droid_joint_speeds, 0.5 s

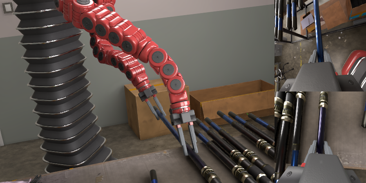R joints 40 21 -16 -4 -49 -13 78, 659 -362 20, 26 -32 -91, -82 -57 -4, 25. L joints -33 -3 -8 25 -24 -19 -29, 447 -57 14, 53 -19 -83, -76 -53 -37, 22. Torso joints 781. Camera 927 -1351 575, -39 87 -30, 92 38 -10

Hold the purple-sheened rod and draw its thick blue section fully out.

[0.00, 0.00, 0.00, 0.00, 0.00, 0.00, 0.00, 1.00, 0.07, -0.16, 0.10, 0.11, 0.28, 0.01, -0.10, 1.00, 0.000]
